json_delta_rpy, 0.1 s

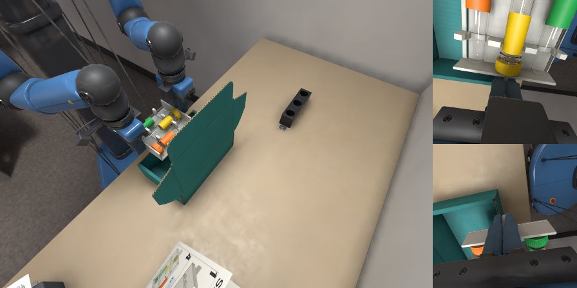R 426 -106 114, 0 0 -100, -100 2 0, 5. L 429 69 115, 0 0 -100, -100 2 0, 5. Base. Camera 798 -226 617, -34 42 -84, 80 59 -3

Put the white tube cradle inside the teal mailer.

{"right": {"grip": 0.00}, "left": {"grip": 0.00}, "base": {"forward": -0.6, "left": -4.5, "turn_left": 0.0}}
